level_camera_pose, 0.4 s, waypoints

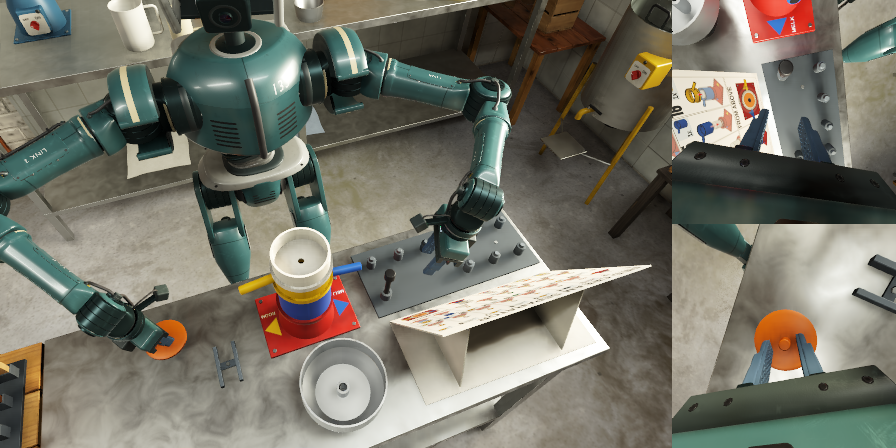R -376 901 376, 14 97 22, 83 1 -56, 34. L 200 768 490, -25 97 3, 8 -1 100, 42. Base. Camera 926, 0 80 60, 100 -1 0
R406725344514597522583501444034 L550692373475597503508499600042 B500500500

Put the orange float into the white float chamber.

R406726344514597522583501444000 L550692372
